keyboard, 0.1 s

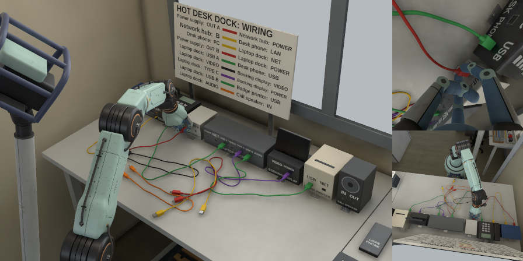R -129 1137 1598, 21 93 30, 61 -37 70, 21, tips 0 29 102, 15 6 148, -8 6 145. Base. Camera 1179, -4 58 81, 100 7 0

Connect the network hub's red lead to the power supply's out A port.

> a1 e1 z2
